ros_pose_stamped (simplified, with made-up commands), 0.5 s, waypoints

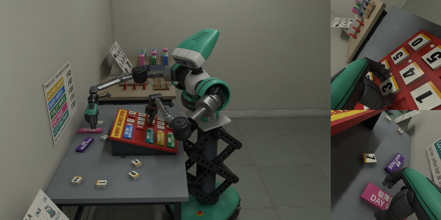R 658 -229 49, 1 1 -100, 37 93 1, 57, tips 15 11 124, 24 82 126, 7 83 125, -10 40 66, -21 39 59. L 324 -89 82, 24 -9 -97, 35 94 0, 32, tips 15 -24 124, 24 -71 125, 6 -71 125, -10 -43 56, -22 -41 51. Base. Camera 866 1667 967, -31 -86 -41, -94 35 -2
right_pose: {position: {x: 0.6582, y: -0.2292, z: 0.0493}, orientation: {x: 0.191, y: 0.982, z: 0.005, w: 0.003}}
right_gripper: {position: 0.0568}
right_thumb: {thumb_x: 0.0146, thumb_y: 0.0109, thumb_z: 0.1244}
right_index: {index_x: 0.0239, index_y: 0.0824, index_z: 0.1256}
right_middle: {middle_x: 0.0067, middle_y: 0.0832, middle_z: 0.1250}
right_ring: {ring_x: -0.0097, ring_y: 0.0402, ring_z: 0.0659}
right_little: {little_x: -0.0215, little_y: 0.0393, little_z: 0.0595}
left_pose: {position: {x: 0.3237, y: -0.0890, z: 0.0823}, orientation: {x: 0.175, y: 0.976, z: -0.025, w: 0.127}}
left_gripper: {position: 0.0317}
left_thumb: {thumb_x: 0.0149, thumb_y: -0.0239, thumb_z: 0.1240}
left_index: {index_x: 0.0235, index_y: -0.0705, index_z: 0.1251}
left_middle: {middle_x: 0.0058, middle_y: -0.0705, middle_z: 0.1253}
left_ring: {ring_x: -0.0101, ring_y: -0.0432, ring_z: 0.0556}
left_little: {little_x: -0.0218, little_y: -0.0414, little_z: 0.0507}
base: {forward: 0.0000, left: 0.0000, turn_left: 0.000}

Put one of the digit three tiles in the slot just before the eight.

right_pose: {position: {x: 0.6665, y: -0.2277, z: 0.0209}, orientation: {x: 0.191, y: 0.982, z: 0.005, w: 0.003}}
right_gripper: {position: 0.0442}
right_thumb: {thumb_x: 0.0146, thumb_y: 0.0159, thumb_z: 0.1244}
right_index: {index_x: 0.0239, index_y: 0.0765, index_z: 0.1257}
right_middle: {middle_x: 0.0067, middle_y: 0.0739, middle_z: 0.1250}
right_ring: {ring_x: -0.0098, ring_y: 0.0400, ring_z: 0.0658}
right_little: {little_x: -0.0213, little_y: 0.0394, little_z: 0.0597}
left_pose: {position: {x: 0.3231, y: -0.0875, z: 0.0883}, orientation: {x: 0.175, y: 0.976, z: -0.025, w: 0.126}}
left_gripper: {position: 0.0404}
left_thumb: {thumb_x: 0.0149, thumb_y: -0.0192, thumb_z: 0.1241}
left_index: {index_x: 0.0235, index_y: -0.0744, index_z: 0.1252}
left_middle: {middle_x: 0.0058, middle_y: -0.0744, middle_z: 0.1254}
left_ring: {ring_x: -0.0102, ring_y: -0.0435, ring_z: 0.0554}
left_little: {little_x: -0.0212, little_y: -0.0409, little_z: 0.0516}
base: {forward: 0.0000, left: 0.0001, turn_left: 0.000}
